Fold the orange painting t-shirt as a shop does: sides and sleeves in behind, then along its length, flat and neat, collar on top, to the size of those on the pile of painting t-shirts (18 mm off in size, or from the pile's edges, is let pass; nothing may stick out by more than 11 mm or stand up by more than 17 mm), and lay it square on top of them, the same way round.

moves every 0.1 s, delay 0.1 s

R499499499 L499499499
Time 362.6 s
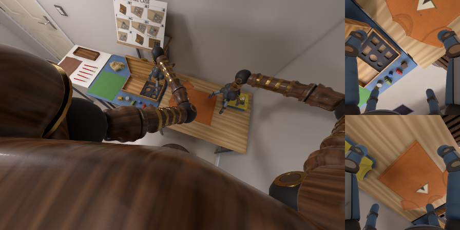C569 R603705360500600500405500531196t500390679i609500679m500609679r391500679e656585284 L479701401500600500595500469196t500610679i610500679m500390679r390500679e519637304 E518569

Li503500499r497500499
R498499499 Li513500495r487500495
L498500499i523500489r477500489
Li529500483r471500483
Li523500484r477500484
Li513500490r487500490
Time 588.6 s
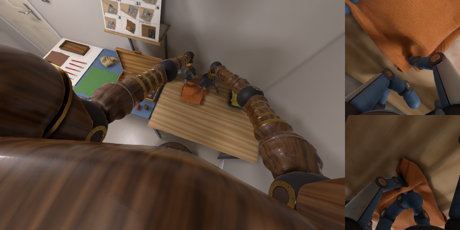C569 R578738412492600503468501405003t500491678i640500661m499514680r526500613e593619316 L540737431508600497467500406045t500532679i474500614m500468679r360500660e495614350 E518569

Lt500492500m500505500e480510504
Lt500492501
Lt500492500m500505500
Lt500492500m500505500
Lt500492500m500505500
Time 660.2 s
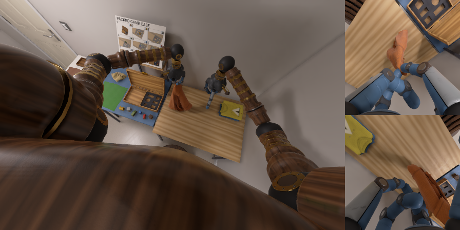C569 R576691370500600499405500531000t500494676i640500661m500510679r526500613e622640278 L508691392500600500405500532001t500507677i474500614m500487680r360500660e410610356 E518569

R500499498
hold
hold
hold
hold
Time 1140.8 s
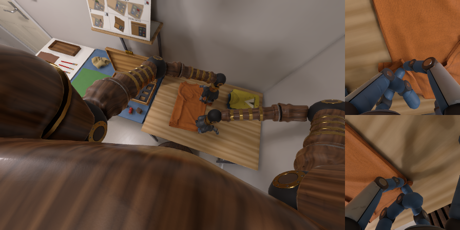C569 R557725309492600502468500405001t500492678i640500661m498512679r526500613e648600288 L574723369496600500403497474002t500516676i474500614m500494676r359500661e479615357 E518569

L498506499501493497500
L499505499500495497500
L499503499500497498500
hold
hold
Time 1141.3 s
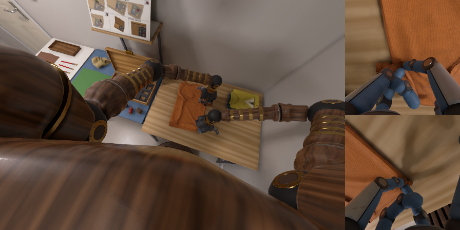C569 R558725309492600502468500405001t500492678i640500661m498512679r526500613e648600288 L573726369502600500407502463002t500516676i474500614m500494676r359500661e475618356 E518569

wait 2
L499500500
L499501500
L499501499
L499501499
hold
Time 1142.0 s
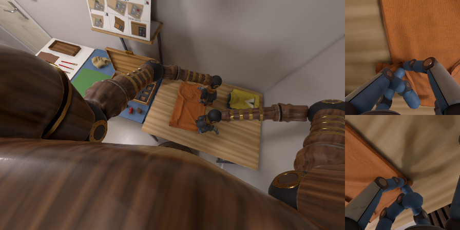C569 R557725309492600502468500405001t500492678i640500661m498512679r526500613e648600288 L574727369502600501407502463002t500516676i474500614m500494676r359500661e476619355 E518569

L499501499
hold
L498501500
L498501500
hold
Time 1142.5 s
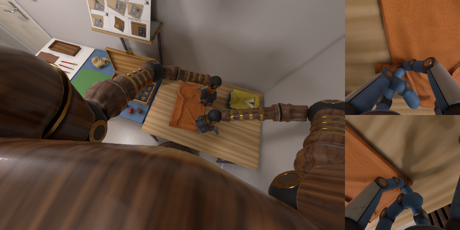C569 R557725309492600502468500405001t500492678i640500661m498512679r526500613e648600288 L574728369502600501407502463002t500516676i474500614m500495676r359500661e476619355 E518569

hold
Lm500495501
hold
Lm500495501
Lm500495501
Lm500495501
Lm500495501
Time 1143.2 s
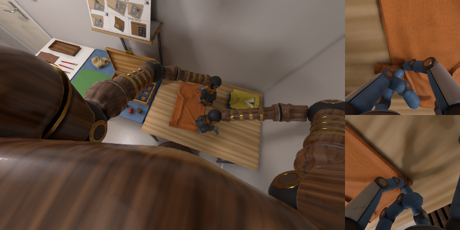C569 R558725309492600502468500405001t500492678i640500661m498512679r526500613e648600288 L573728369502600501407502463005t500516676i474500614m500491675r359500661e476619355 E518569

Lm500495500
Lm500495500
Lm500495500
Lm500495500
Lm500495500
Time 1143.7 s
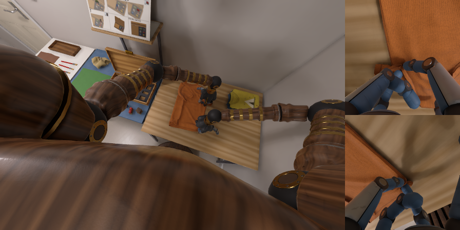C569 R557725309492600502468500405001t500492678i640500661m498512679r526500613e648600288 L573728369502600501407502463011t500516676i474500614m500485674r359500661e476619355 E518569

Lm500495500
Lm500495500
Lm500494500
Lm500493501
Lm500492502
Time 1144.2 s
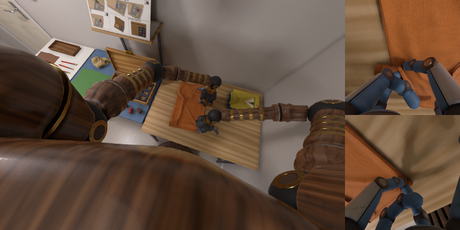C569 R557725309492600502468500405001t500492678i640500661m498512679r526500613e648600288 L573728369502600501407502463018t500516676i474500614m500478674r359500661e476619355 E518569

Lm500492502
Lm500492502
Lm500491502
Lm500491502
Lm500491502
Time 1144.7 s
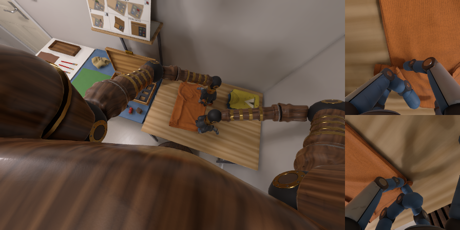C569 R558725309492600502468500405001t500492678i640500661m498512679r526500613e648600288 L573728369502600501407502463028t500516676i474500614m500468676r359500661e476619355 E518569

Lm500491502
Lm500491502
Lm500490502
Lm500491502
hold
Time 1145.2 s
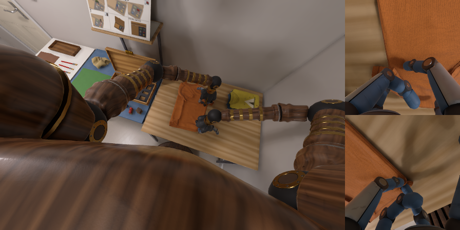C569 R558725309492600502468500405001t500491678i640500661m498512679r526500613e648600288 L573728369502600501407502463037t500516676i474500614m500459677r359500661e476619355 E518569

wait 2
Lm500489502
Lm500488503
Lm500488503
Lm500488502
Lm500488502
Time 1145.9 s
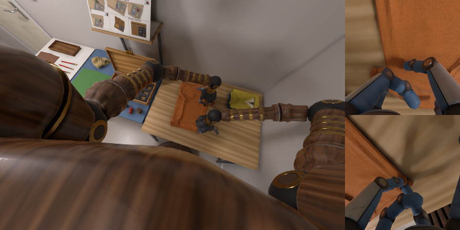C569 R558725309492600502468500405001t500491678i640500661m498512679r526500613e648600288 L573728369502600501407502463044t500516676i474500614m500452679r359500661e476619355 E518569

Lm500488502
Lm499488502
Lm499487502
Lm499487502
Lm499488501
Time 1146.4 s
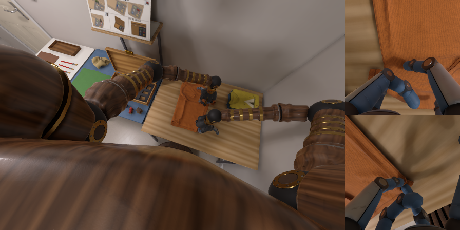C569 R558725309492600502468500405001t500491678i640500661m498512679r526500613e648600288 L574728369502600501407503463052t500516676i474500614m501444679r359500661e475619355 E518569

Lm499488501
Lm499488501
Lm499488501
Lm499488500
Lm499488500
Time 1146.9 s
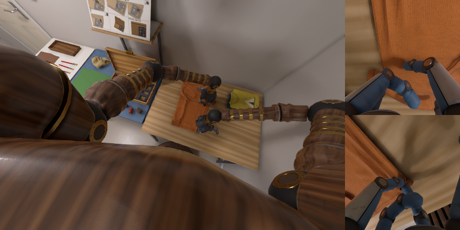C569 R558725309492600502468500405001t500491678i640500661m498512679r526500613e648600288 L574728369502600501407503463060t500516676i474500614m501437679r359500661e475619355 E518569

Lm499488500
Lm500488500
hold
hold
Lm499493500
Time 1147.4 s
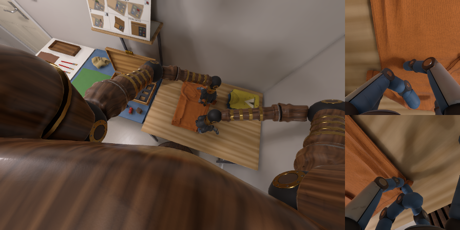C569 R558725309492600502468500405001t500491678i640500661m498512679r526500613e648600288 L573728369502600501407503463070t500516676i474500614m501426679r359500661e475619355 E518569

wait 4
L499502499500500499500
L499503499501500498500
hold
hold
Lt500501501
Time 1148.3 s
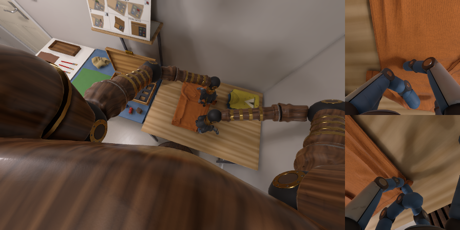C569 R558725309492600502468500405001t500491678i640500661m498512679r526500613e648600288 L574729369505600502407505463073t500515676i474500614m500423679r359500661e474620355 E518569

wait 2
Lm500494501
Lm500491500
Lm500491500
Lm500491500
Lm500493500
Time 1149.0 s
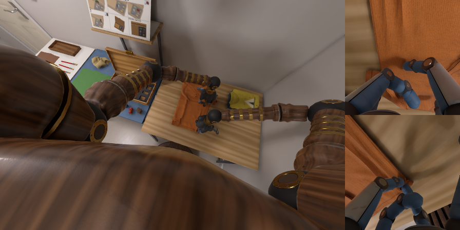C569 R558725309492600502468500405001t500491678i640500661m498512679r526500613e648600288 L574729369504600502407505463080t500515676i474500614m500416679r359500661e474620355 E518569

Lt500503502m500494500
Lt500505503m500494500
hold
Lm499495500
Lm499495500
Lm500495500
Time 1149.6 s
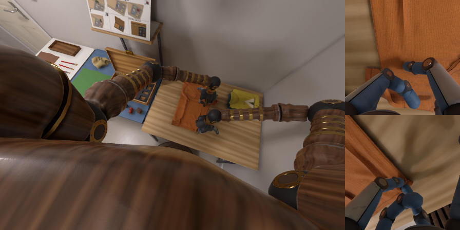C569 R558725309492600502468500405001t500492678i640500661m498512679r526500613e648600288 L574729369504600502407504463089t500515676i474500614m500406680r359500661e474620355 E518569

Lm500495500
Lm500495500
Lm500495500
Lm500495500
Lm500495499
Lm500495499
Lm500495499
hold
Lm500496499
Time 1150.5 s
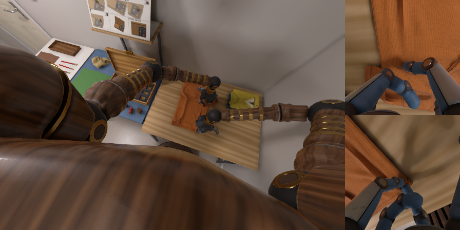C569 R558725309492600502468500405001t500492678i640500661m498512679r526500613e648600288 L574729369504600502407504463102t500515676i474500614m500393679r359500661e474620355 E518569

Lm500496499
Lm500496499
Lm500497499
Lm500498500
hold
Lm500499500
hold
Lt500508499
hold
Lt500508499
Lt500511501
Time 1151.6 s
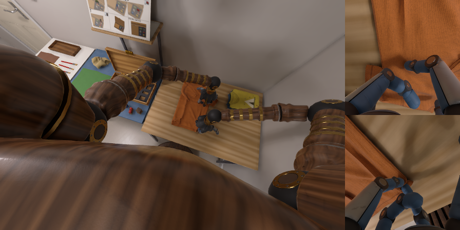C569 R557725309492600502468500405001t500492678i640500661m498512679r526500613e648600288 L573729369504600502407504463113t500520674i474500614m500387677r359500661e474620355 E518569

Lt500512503
Lt500514504
Lt500515504
L499501499t500515504
Lt500516503
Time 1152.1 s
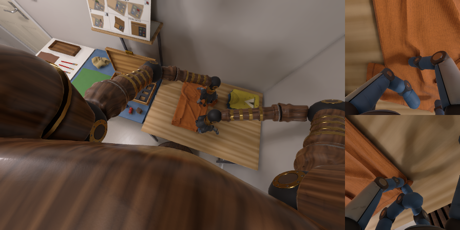C569 R558725309492600502468500405001t500492678i640500661m498512679r526500613e648600288 L574729369504600502407504463127t500533675i474500614m500387677r359500661e474620355 E518569

Lt500516503
Lt500517503
Lt500518503
Lt500518503
Lt500515502
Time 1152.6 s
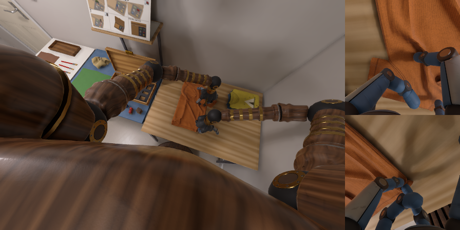C569 R558725309492600502468500405001t500492678i640500661m498512679r526500613e648600288 L574728369503600501407504463142t500549677i474500614m500387677r359500661e475619355 E518569

Lt500512502
hold
hold
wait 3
L500503500
L503503501501500498500
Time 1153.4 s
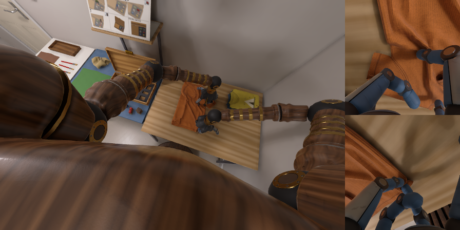C569 R558725309492600502468500405001t500492678i640500661m498512679r526500613e648600288 L574728369503600501407503463149t500556677i474500614m500387677r359500661e475619355 E518569

L505504502
L507504502
L508504503
L509504503
L510504504
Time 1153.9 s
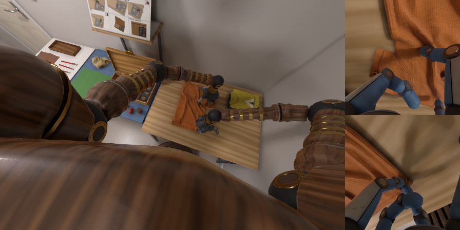C569 R558725310492600502468500405001t500492678i640500661m498512679r526500613e648600289 L578728371502600501407502463158t500565679i474500614m500387677r359500661e480619354 E518569

L511503504501500497500
L510502503
L508501502
L506497502501500498500
L505493502
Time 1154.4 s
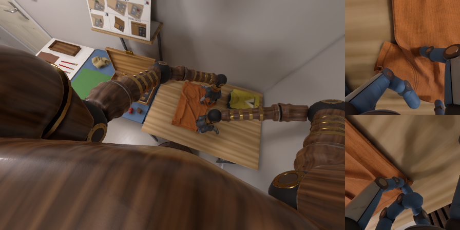C569 R557725309492600502468500405001t500492678i640500661m498512679r526500613e648600288 L583728373502600501407502464158t500564679i474500614m500387677r359500661e486618352 E518569

L504489502
L502487501500500499500
L501487500e503492504
L500487499
L499487499500500500500
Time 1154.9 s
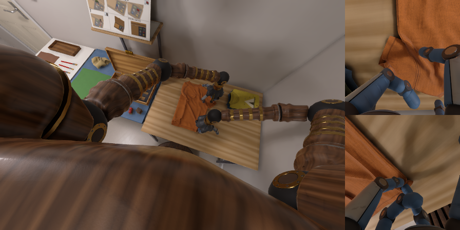C569 R557725309492600502468500405001t500492678i640500661m498512679r526500613e648600288 L585722373503600501407503464156t500563679i474500614m500387677r359500661e487615354 E518569

L498489499
L498489499
L498490500
L498490500500500501500
L498490499
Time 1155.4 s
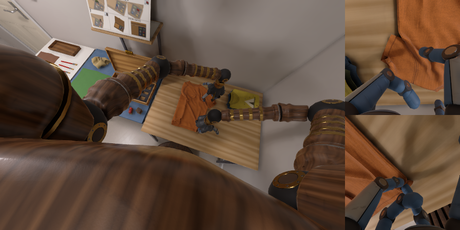C569 R557725309492600502468500405001t500492678i640500661m498512679r526500613e648600288 L585716373503600501407503463156t500563679i474500614m500387677r359500661e485613356 E518569

L497490498
L496492498
hold
hold
L499499499
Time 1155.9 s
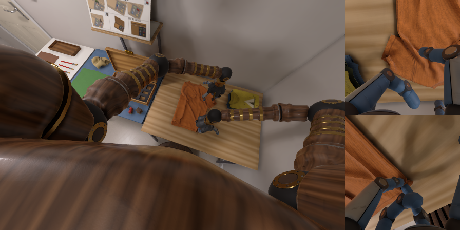C569 R557725309492600502468500405001t500492678i640500661m498512679r526500613e648600288 L584713373502600501407502464156t500563679i474500614m500387677r359500661e484611357 E518569

hold
Lt500486500m500503500
Lt500494504m500513505
Lt500494503m500513504
Lt500493503m500513504
Lt500489501m500513503
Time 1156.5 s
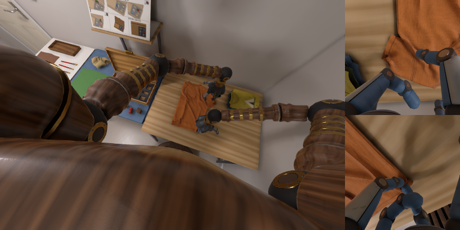C569 R557725309492600502468500405001t500492678i640500661m498512679r526500613e648600288 L584713373502600501407502464136t500554682i474500614m500399681r359500661e484611357 E518569

Lt500488500m500513503
Lt500486498m500513502
Lt500485497m500513502
Lt500485497m500513501
Lt500490498m500513501
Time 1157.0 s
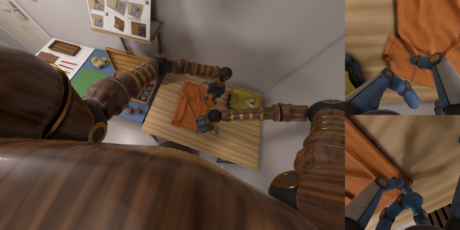C569 R557725309492600502468500405001t500492678i640500661m498512679r526500613e648600288 L584713373502600501407502464095t500532681i474500614m500418685r359500661e484611357 E518569

Lm500513501
Lm500513500
Lm500513500
Lm500513499
L500499498500503500500m500513499
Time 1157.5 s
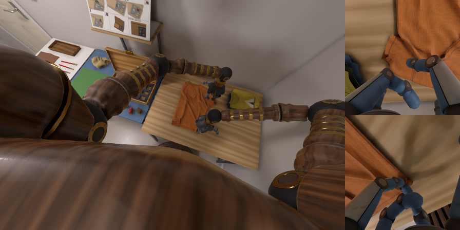C569 R557725309492600502468500405001t500492678i640500661m498512679r526500613e648600288 L584713373502600501407502464068t500525679i474500614m500437685r359500661e484611357 E518569

L500500497500507500500m500513498
R500499500 L501501497500509500500m500513498
L501501496500510500500m500512498
R500500500 L501500496501510500500m500510498
L501500496501510500500m500510498e506496500
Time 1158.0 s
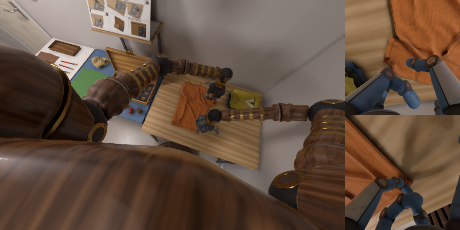C569 R558725309492600502468500405001t500492678i640500661m498512679r526500613e648599288 L585714372502600501403502478049t500525679i474500614m500457683r359500661e485611357 E518569

R500500499 L501501496501511500500m500509498
L501501496501511500500m500509499
R500499500 L501501496500512500500m500509498
R500499500 L501502496500512500500m500509498
R501500500 L501502497501512499500
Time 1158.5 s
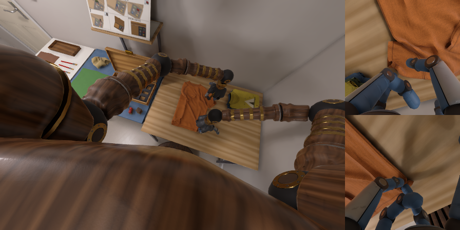C569 R558725310492600502468500405001t500492678i640500661m498512679r526500613e648599288 L586715370502600502400502499035t500525679i474500614m500470680r359500661e486610357 E518569

L501502497501512499500t500499499
R500499500 L500502497501513500500t500498498
R500499500 L500503496501513500500t500497498e507496499
L500503496500513500500t500498498e506497498
R500500500 L501503497500513500500
